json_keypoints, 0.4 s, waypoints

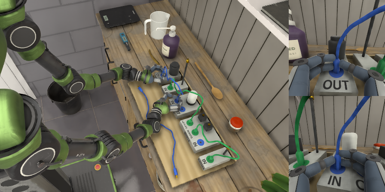R 705 94 82, 98 18 7, 17 -98 8, 7, tips 0 -11 127, 12 13 131, -12 13 131. L 704 290 82, 100 1 -5, 0 -100 -6, 7, tips 0 12 128, 12 -11 130, -12 -13 130. Base. Camera 259 -512 1099, 21 54 -81, 94 -35 2
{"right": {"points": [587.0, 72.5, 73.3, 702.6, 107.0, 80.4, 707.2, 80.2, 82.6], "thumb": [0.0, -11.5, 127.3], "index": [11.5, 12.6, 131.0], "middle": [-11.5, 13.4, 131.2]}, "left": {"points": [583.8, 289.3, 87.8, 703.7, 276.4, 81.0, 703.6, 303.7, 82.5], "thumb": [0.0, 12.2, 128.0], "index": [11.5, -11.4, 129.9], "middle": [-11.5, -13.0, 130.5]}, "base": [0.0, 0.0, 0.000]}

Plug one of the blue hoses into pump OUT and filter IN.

{"right": {"points": [578.4, 70.5, 73.1, 692.6, 112.4, 79.6, 699.8, 70.8, 83.0], "thumb": [0.0, -21.2, 129.6], "index": [11.5, 18.6, 129.9], "middle": [-11.5, 19.8, 130.3]}, "left": {"points": [574.4, 289.4, 88.6, 694.3, 269.2, 81.5, 694.2, 310.9, 83.9], "thumb": [0.0, 20.6, 130.1], "index": [11.5, -19.2, 131.0], "middle": [-11.5, -19.8, 131.3]}, "base": [0.1, 0.0, 0.000]}
